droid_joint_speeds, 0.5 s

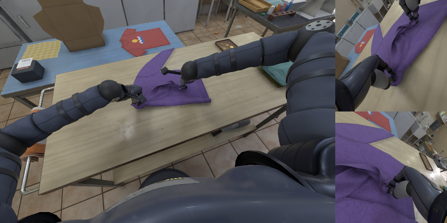R joints 98 44 -121 110 46 -69 106, 552 -222 885, 0 0 -100, 92 -40 0, 0, tips 13 37 125, 17 51 125, 6 45 63, -10 43 56, -22 42 51. L joints 61 32 -77 109 41 -67 46, 513 26 882, 0 0 -100, -85 53 0, 0, tips 16 -39 123, 17 -53 124, 7 -45 62, -10 -43 56, -22 -42 51. Torso joints 696. Base. Head -15 58. Camera 117 -18 1392, 51 -14 -85, -26 -97 0

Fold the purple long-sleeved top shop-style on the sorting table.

[-0.01, -0.01, 0.03, 0.00, 0.04, -0.13, 0.13, 1.00, 0.000, 0.000, 0.000, 0.000, 0.000, 0.000, 0.000, 0.000, 0.000, 0.000, 0.000, 0.000, 0.000, 0.000, 0.000, 0.00, 0.00, 0.00, 0.00, 0.00, 0.00, 0.00, 1.00, 0.000, 0.000, 0.000, 0.000, 0.000, 0.000, 0.000, 0.000, 0.000, 0.000, 0.000, 0.000, 0.000, 0.000, 0.000, 0.000, 0.000, 0.000, 0.000, 0.00, 0.00]
